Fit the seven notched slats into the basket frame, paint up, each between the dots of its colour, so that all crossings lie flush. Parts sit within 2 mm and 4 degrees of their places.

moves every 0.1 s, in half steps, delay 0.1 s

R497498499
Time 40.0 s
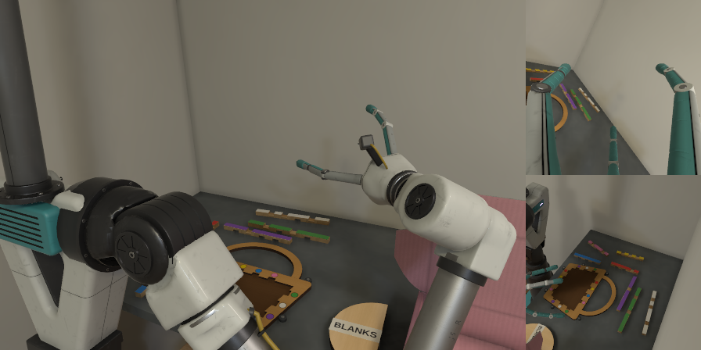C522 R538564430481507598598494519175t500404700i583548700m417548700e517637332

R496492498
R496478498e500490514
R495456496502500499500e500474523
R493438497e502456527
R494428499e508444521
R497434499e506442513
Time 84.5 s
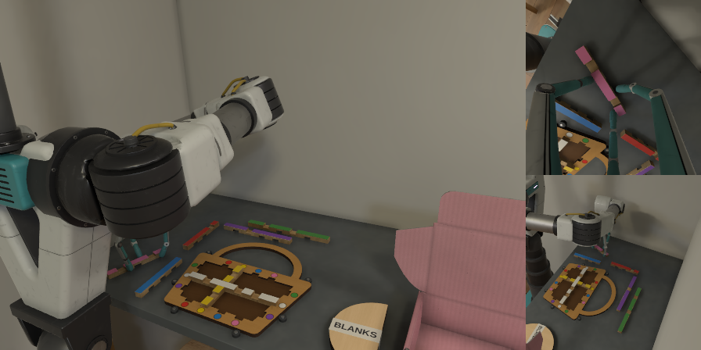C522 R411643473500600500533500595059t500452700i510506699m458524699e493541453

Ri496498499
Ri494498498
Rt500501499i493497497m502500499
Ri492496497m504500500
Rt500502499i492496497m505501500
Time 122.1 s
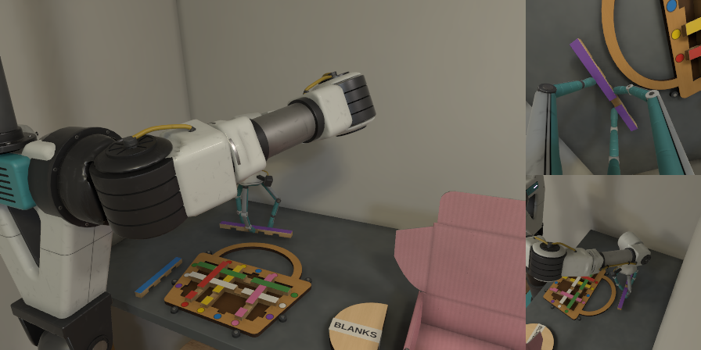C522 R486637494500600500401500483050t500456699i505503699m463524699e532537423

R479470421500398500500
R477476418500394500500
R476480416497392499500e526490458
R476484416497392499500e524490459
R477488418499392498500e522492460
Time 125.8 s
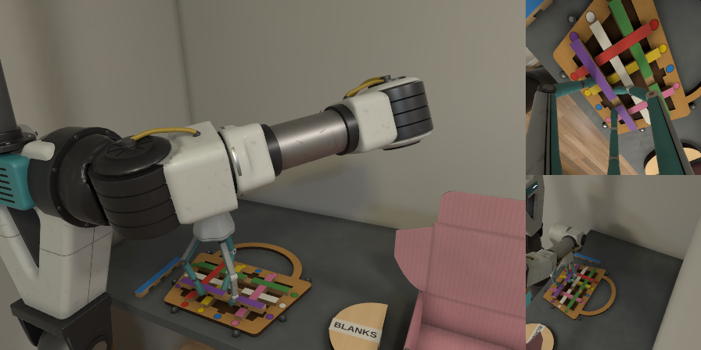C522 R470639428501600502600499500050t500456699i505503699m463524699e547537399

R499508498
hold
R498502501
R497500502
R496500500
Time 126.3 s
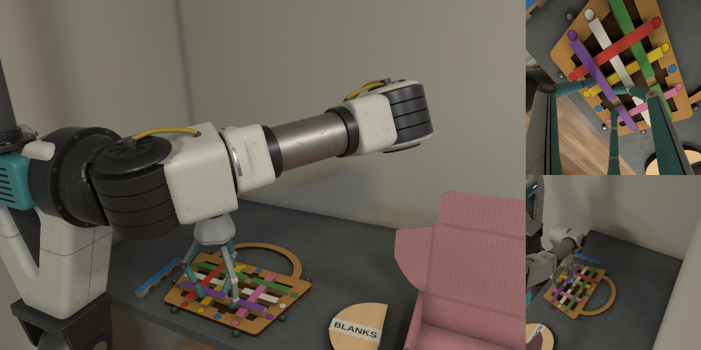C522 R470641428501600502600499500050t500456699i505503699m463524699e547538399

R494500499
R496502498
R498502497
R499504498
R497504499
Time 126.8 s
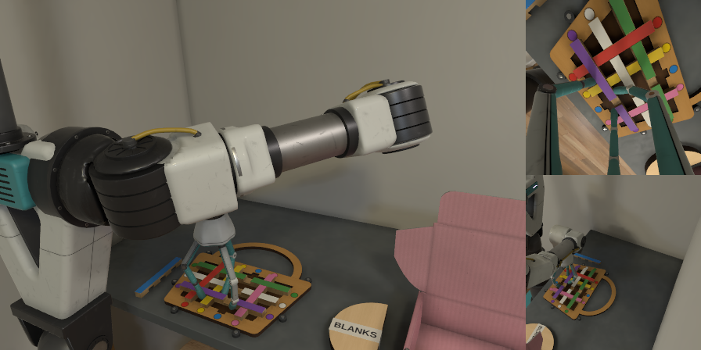C522 R470641428501600502600499500050t500456699i505503699m463524699e547538400

hold
R497502499
hold
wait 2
Rt500492500i503502499m493504500
Rt500491500m492505500
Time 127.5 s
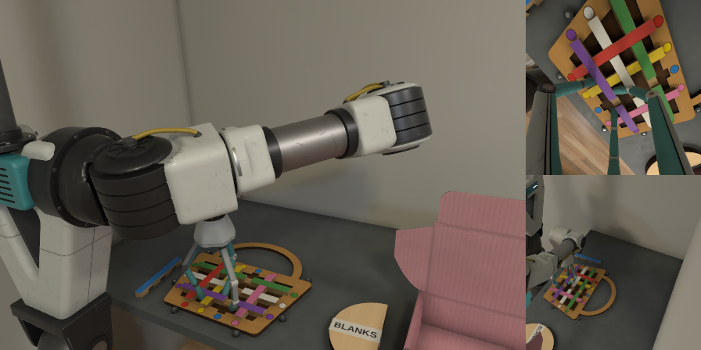C522 R470642428501600502600499500050t500456699i505503699m463524699e547539400

Rt500490500i503502499m491505500
Rt500499500i506503501m498501500
Rt500503500i504502501m502498500
Rm503497500
Rt500503500m502497500
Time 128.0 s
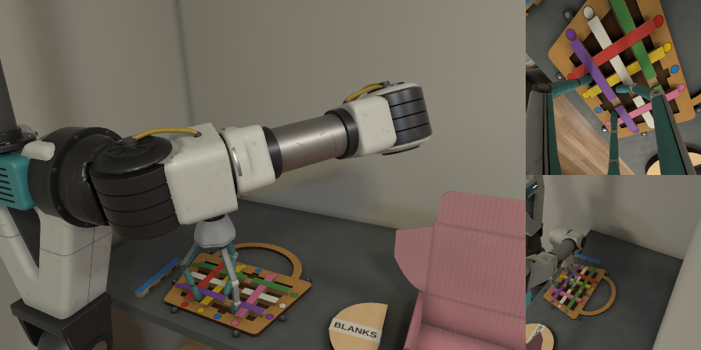C522 R470642428501600502600499500065t500448699i511506699m456528699e547539400

hold
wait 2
R496492498
R493482497500502500500
R490460499500508500500
R482438502502518499500
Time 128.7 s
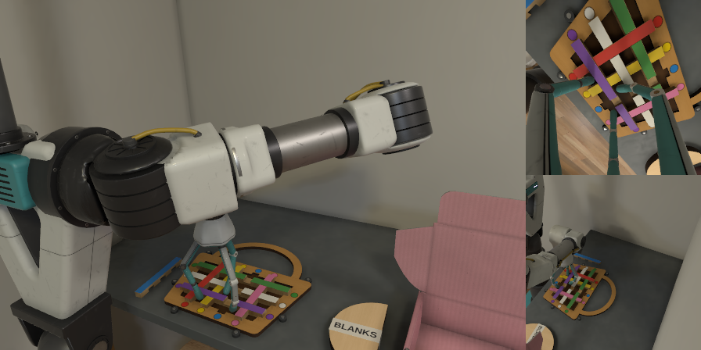C522 R469641428501600502600499500062t500451699i512507699m457525699e547539400

R461420510504542502500e487458513
R438416515505568504500e473456540
R419426522507590507500e463458561
R407440525509604511500e454464573
R401456526511610514500
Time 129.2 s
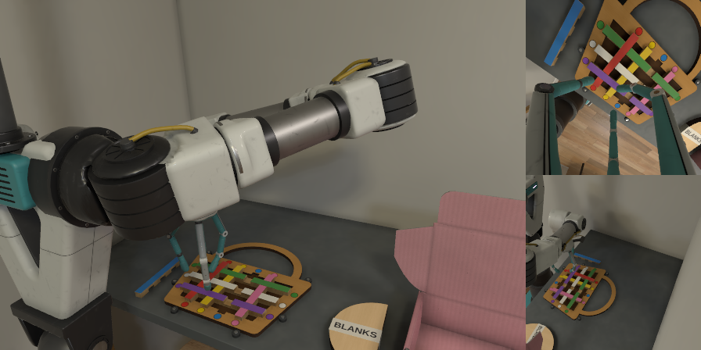C522 R460626431500600505592502461062t500451699i512507699m457525699e543531406

R399466527513612518500
R401476526515608521500
R403486525515602524500e438492574
R412496524516590525500e444502565
R422502522515576524500
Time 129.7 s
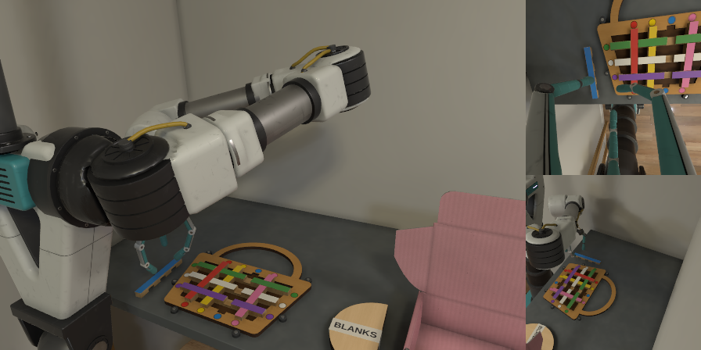C522 R440620438495598517539517409062t500451699i512507699m457525699e530526424

R441510518514556522500
R456514513512536516500
R475512509508520509500
hold
R494502501
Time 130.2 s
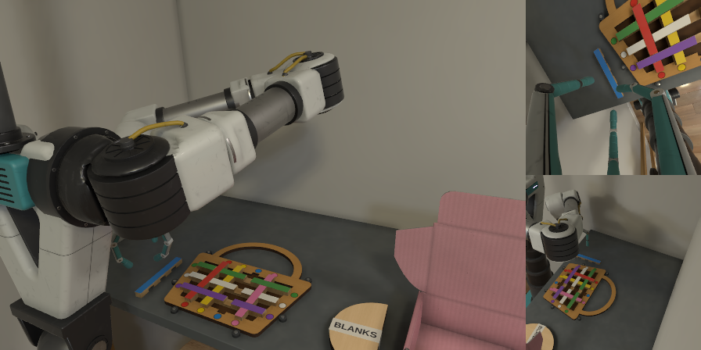C522 R429622442490596527505528404062t500451699i512507699m457525699e521529434

hold
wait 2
R495518508491500496500
R493536516481500493500
R491560527469500488500
R488570533461500487500e469548533
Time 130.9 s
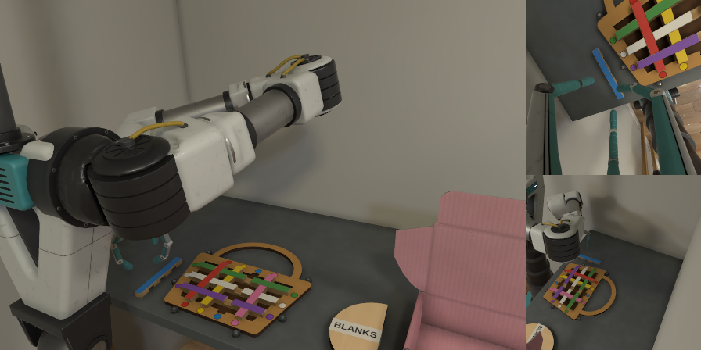C522 R429625443492597524505524403062t500451699i512507699m457525699e519531436

R488574531464498487500
R490572525472498489500
R494558513484500493500
R496544505
R498524501497500499500
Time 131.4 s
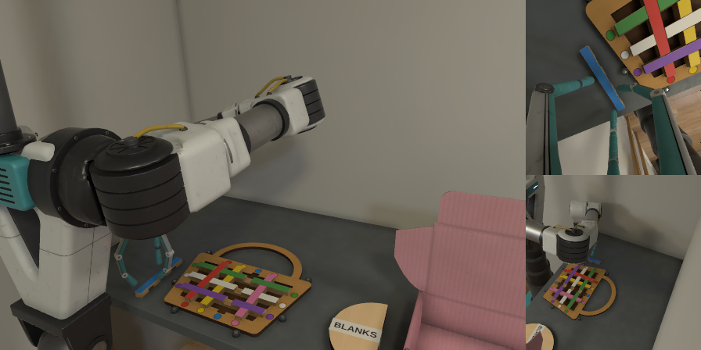C522 R428640447500600501506501400062t500451699i512507699m457525699e512541443

R497510499
R497502499
hold
hold
Rt500504500i495497499m504497500
hold
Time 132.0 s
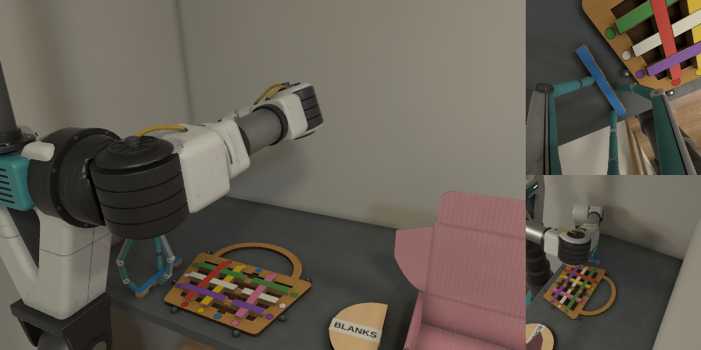C522 R428643447500600500506500400062t500451699i512507699m457525699e512544443

Ri495497499m503498500
Ri495497499
hold
Ri496498500
Rt500501501i495498500m501500501
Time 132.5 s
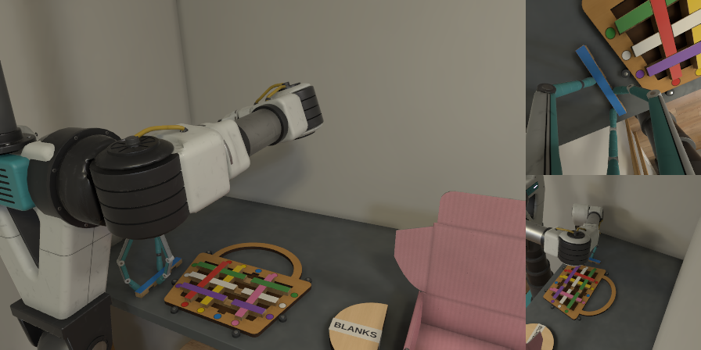C522 R428643447500600500506500400052t500455699i505503698m461522699e512544443

Rt500502501m502501501
Ri494497498m504501500
Rt500502500i494496497m505501499
Rt500502500i493496497m505501499
Rm505501499
hold
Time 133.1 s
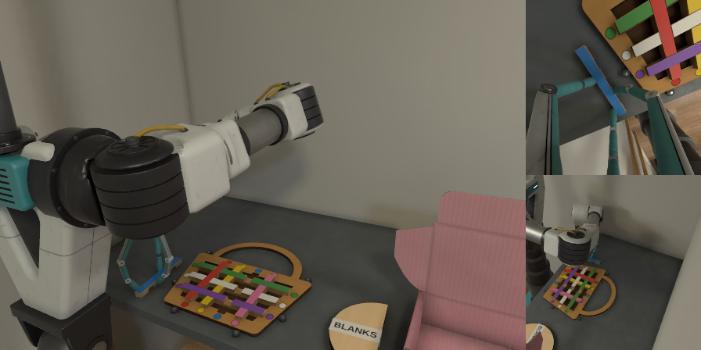C522 R428643447500600500506500400050t500455700i504503699m461522700e512544443

hold
R501484497
R507466496
R526450489500502500500
R547444480
R575448470500504500500e581460429
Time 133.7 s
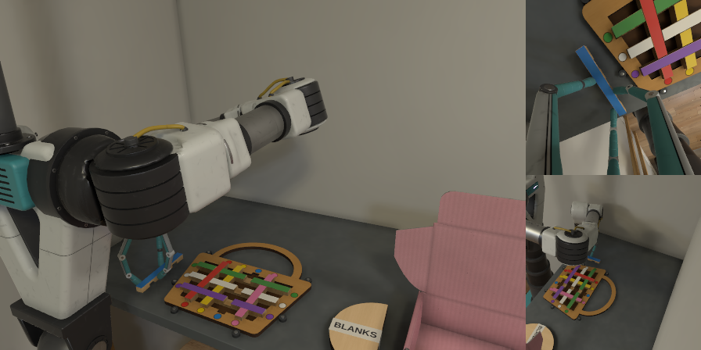C522 R430638446500600500506500400050t500455700i504503699m462523699e514541441

R598454460500504500500e596462405
R612466454e609470383
R621476448499504498500
R625486448499504498500
R624492449499506498500
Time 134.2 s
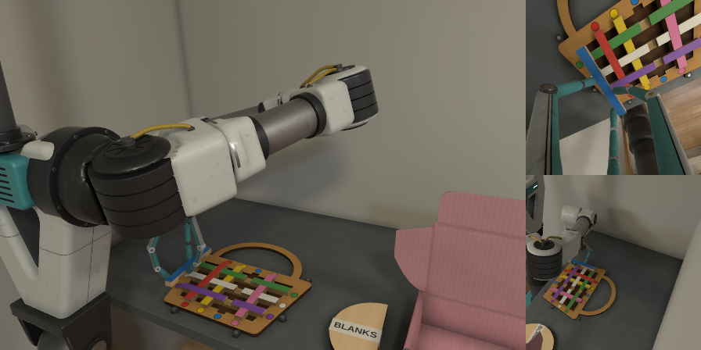C522 R452630438500600500503500400050t500455700i504503699m462523699e533534422

R617500453
R606508455499504498500e565514347
R585520466e547512374
R561528474
R534530486499502498500
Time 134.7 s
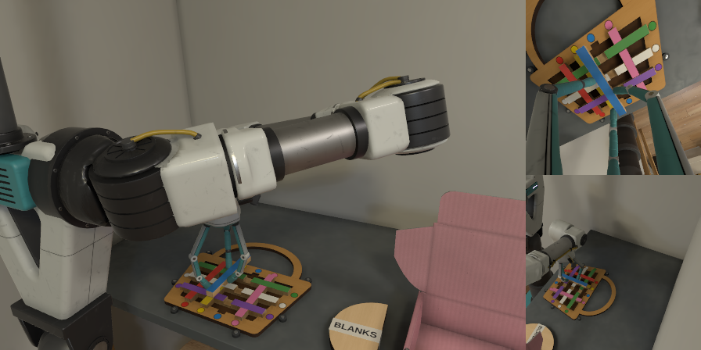C522 R475632429499600500500500400050t500455700i504503699m462523699e550536391

R515528493
R502522499
R498514501
R497508499502500499500
hold
